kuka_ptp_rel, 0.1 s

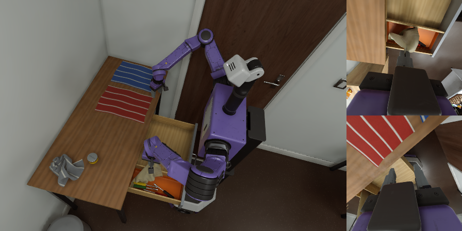R joints 135 47 31 114 91 70 -123, 458 -254 282, 0 0 -100, -50 -87 0, 51. L joints 162 40 11 137 -45 -58 -26, 357 248 311, -1 0 -100, -100 1 1, 2. Torso joints 829. Base. Camera 302 655 1365, 0 -58 -82, -97 -20 14

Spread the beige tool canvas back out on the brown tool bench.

L: PTP_REL {A1 0.50, A2 0.16, A3 -0.05, A4 0.08, A5 0.21, A6 -0.17, A7 -0.08}
L: GRIP(3.0)
